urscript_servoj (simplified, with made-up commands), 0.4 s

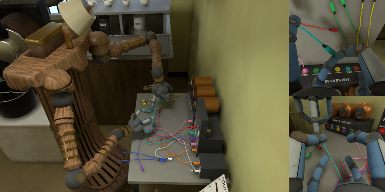R joints 61 58 -136 131 -57 -31 -128, 495 87 123, 57 82 -8, 55 -45 -71, 76, tips 0 -48 179, 48 0 179, 0 48 179, -48 0 179. L joints 61 89 -100 132 75 -92 50, 524 288 145, 7 19 -98, -92 38 0, 0, tips 0 7 162, 119 0 175, 0 -8 162, -120 0 175. Torso joints 352. Base. Camera 882 -1048 1328, -27 72 -64, 95 32 -5
right: servoj([1.0679, 1.0195, -2.3689, 2.2785, -0.9876, -0.5487, -2.2404])
right: rq_move(156)
right: set_thumb([0.000, -0.048, 0.179])
right: set_index([0.048, 0.000, 0.179])
right: set_middle([0.000, 0.048, 0.179])
right: set_ring([-0.048, 0.000, 0.179])
left: servoj([1.0647, 1.5527, -1.7386, 2.3112, 1.3122, -1.6138, 0.8658])
left: rq_move(255)
left: set_thumb([0.000, 0.007, 0.162])
left: set_index([0.119, 0.000, 0.175])
left: set_middle([0.000, -0.008, 0.162])
left: set_ring([-0.120, 0.000, 0.175])
set_torso([0.352])
set_base([0.000, 0.000, 0.0000])

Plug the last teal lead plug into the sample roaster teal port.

right: servoj([1.0813, 0.9288, -2.3590, 2.1877, -1.1571, -0.3043, -2.1458])
right: rq_move(155)
right: set_thumb([0.000, -0.047, 0.179])
left: servoj([1.0763, 1.5517, -1.7624, 2.2893, 1.2772, -1.5891, 0.8116])
left: set_thumb([0.000, -0.011, 0.144])
left: set_index([0.116, 0.000, 0.176])
left: set_middle([0.000, 0.020, 0.133])
left: set_ring([-0.116, 0.000, 0.177])
set_base([0.000, 0.000, 0.0004])
